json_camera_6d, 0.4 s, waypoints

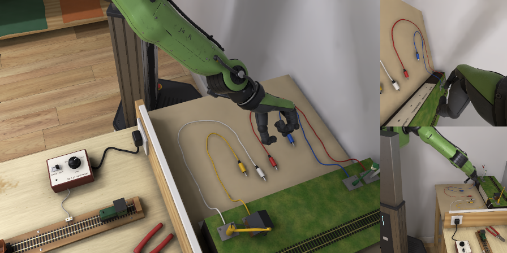R 216 34 779, 30 92 27, 85 -38 36, 10, tips 17 29 106, 18 64 107, 6 43 73, -10 40 66. Base. Camera 841, 7 -55 -83
{"arm": {"position": [0.216, 0.034, 0.779], "rotation": [-0.438, -0.121, 0.891, 0.848, -0.385, 0.365], "gripper": 0.010, "thumb": [0.017, 0.029, 0.106], "index": [0.018, 0.064, 0.107], "middle": [0.006, 0.043, 0.073], "ring": [-0.010, 0.040, 0.066]}, "base": [0.000, 0.000, 0.000]}

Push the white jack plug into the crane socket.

{"arm": {"position": [0.215, 0.040, 0.786], "rotation": [-0.437, -0.123, 0.891, 0.849, -0.384, 0.363], "gripper": 0.013, "thumb": [0.017, 0.028, 0.107], "index": [0.018, 0.066, 0.108], "middle": [0.006, 0.043, 0.074], "ring": [-0.010, 0.040, 0.067]}, "base": [0.000, 0.000, 0.000]}
